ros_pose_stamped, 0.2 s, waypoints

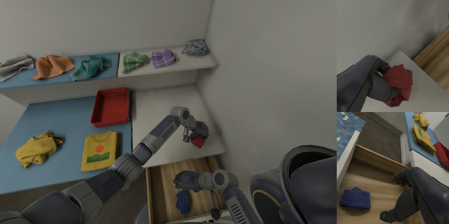R 184 -120 773, 0 0 -100, 34 94 0, 79, tips 15 0 124, 21 93 125, 4 94 125, -12 94 122, -28 95 107. L 394 -238 836, -1 -2 -100, 21 98 -2, 13, tips 16 -32 124, 21 -60 125, 4 -61 125, -13 -55 122, -28 -57 110. Base. Head -10 52. Camera 111 -19 1490, 60 -10 -79, -17 -98 0
right_pose: {position: {x: 0.1840, y: -0.1202, z: 0.7729}, orientation: {x: -0.172, y: -0.985, z: 0.000, w: 0.000}}
right_gripper: {position: 0.0786}
right_thumb: {thumb_x: 0.0153, thumb_y: 0.0000, thumb_z: 0.1241}
right_index: {index_x: 0.0211, index_y: 0.0932, index_z: 0.1251}
right_middle: {middle_x: 0.0037, middle_y: 0.0939, middle_z: 0.1253}
right_ring: {ring_x: -0.0124, ring_y: 0.0944, ring_z: 0.1218}
right_little: {little_x: -0.0278, little_y: 0.0951, little_z: 0.1069}
left_pose: {position: {x: 0.3942, y: -0.2377, z: 0.8360}, orientation: {x: -0.104, y: -0.995, z: 0.010, w: 0.002}}
left_gripper: {position: 0.0132}
left_thumb: {thumb_x: 0.0156, thumb_y: -0.0324, thumb_z: 0.1239}
left_index: {index_x: 0.0208, index_y: -0.0598, index_z: 0.1254}
left_middle: {middle_x: 0.0038, middle_y: -0.0615, middle_z: 0.1250}
left_ring: {ring_x: -0.0127, ring_y: -0.0553, ring_z: 0.1219}
left_little: {little_x: -0.0279, little_y: -0.0574, little_z: 0.1096}
base: {forward: 0.0000, left: 0.0000, turn_left: 0.000}
head: {pan: -0.174, tilt: 0.906}

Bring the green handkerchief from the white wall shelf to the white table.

right_pose: {position: {x: 0.1840, y: -0.1211, z: 0.7729}, orientation: {x: -0.176, y: -0.984, z: -0.001, w: 0.001}}
right_index: {index_x: 0.0210, index_y: 0.0935, index_z: 0.1251}
right_middle: {middle_x: 0.0037, middle_y: 0.0942, middle_z: 0.1251}
right_ring: {ring_x: -0.0124, ring_y: 0.0946, ring_z: 0.1218}
right_little: {little_x: -0.0278, little_y: 0.0953, little_z: 0.1069}
left_pose: {position: {x: 0.3930, y: -0.2304, z: 0.8375}, orientation: {x: -0.104, y: -0.995, z: 0.010, w: 0.002}}
left_gripper: {position: 0.0131}
left_thumb: {thumb_x: 0.0157, thumb_y: -0.0326, thumb_z: 0.1239}
left_index: {index_x: 0.0208, index_y: -0.0595, index_z: 0.1254}
left_middle: {middle_x: 0.0038, middle_y: -0.0613, middle_z: 0.1250}
left_ring: {ring_x: -0.0127, ring_y: -0.0560, ring_z: 0.1219}
left_little: {little_x: -0.0278, little_y: -0.0573, little_z: 0.1096}
base: {forward: -0.0002, left: 0.0000, turn_left: 0.000}
